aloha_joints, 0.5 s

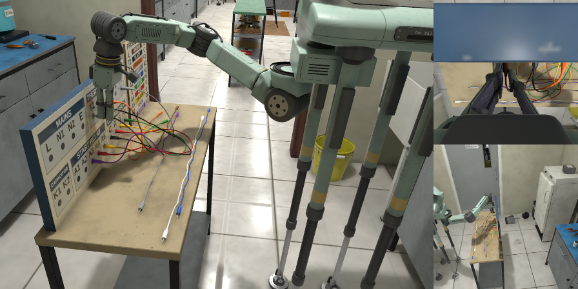R joints 34 111 -78 91 105 -97 60, 756 131 985, 14 0 -99, 0 -100 0, 10. Torso joints 596. Base. Camera 364 1019 1410, 6 -87 -49, -99 -10 4
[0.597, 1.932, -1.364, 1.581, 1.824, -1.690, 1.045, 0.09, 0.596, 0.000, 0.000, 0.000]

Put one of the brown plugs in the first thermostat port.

[0.585, 1.929, -1.369, 1.557, 1.816, -1.692, 1.031, 0.00, 0.596, 0.000, 0.000, 0.000]
